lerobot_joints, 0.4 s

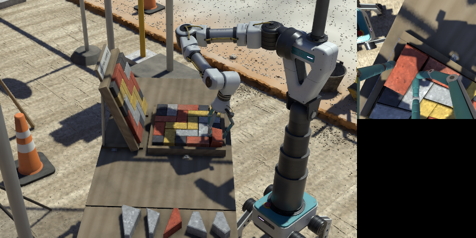R joints 83 55 -94 128 -112 90 -64, 382 -202 920, 16 -15 -98, 73 -65 22, 31, tips 0 -56 200, 5 1 197, -5 1 198. Torso joints 409. Base. Camera 1665 1095 2288, -53 -63 -58, -77 64 0
{"j1.pos": 82.6, "j2.pos": 55.1, "j3.pos": -94.5, "j4.pos": 128.3, "j5.pos": -112.1, "j6.pos": 90.4, "j7.pos": -63.7, "grip.pos": 18, "thumb_x.pos": 0.0, "thumb_y.pos": -56.0, "thumb_z.pos": 199.7, "index_x.pos": 4.9, "index_y.pos": 1.2, "index_z.pos": 197.4, "middle_x.pos": -4.8, "middle_y.pos": 1.2, "middle_z.pos": 197.5, "t1.pos": 409.2, "forward.pos": 0.0, "left.pos": 0.0, "turn_left.pos": 0.0}

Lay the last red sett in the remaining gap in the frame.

{"j1.pos": 82.0, "j2.pos": 55.2, "j3.pos": -94.8, "j4.pos": 128.0, "j5.pos": -112.7, "j6.pos": 89.7, "j7.pos": -63.8, "grip.pos": 17, "thumb_x.pos": 0.0, "thumb_y.pos": -33.0, "thumb_z.pos": 197.9, "index_x.pos": -5.4, "index_y.pos": -14.3, "index_z.pos": 190.0, "middle_x.pos": 5.5, "middle_y.pos": -14.4, "middle_z.pos": 190.1, "t1.pos": 409.3, "forward.pos": 0.2, "left.pos": 0.1, "turn_left.pos": 0.0}
